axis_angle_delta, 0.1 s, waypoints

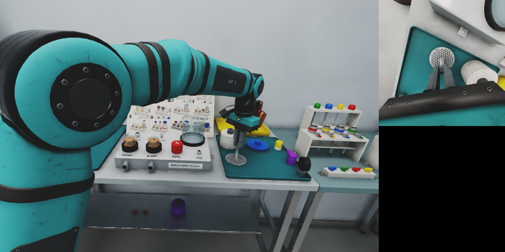R 477 -627 78, 0 0 -100, 94 35 0, 11. Camera -76 -241 436, 86 -29 -41, -30 -95 4

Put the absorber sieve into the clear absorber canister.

position: 0.0 0.0 6.1; rotation: -0.03 -0.40 -0.91 0.5; gripper: 0.8
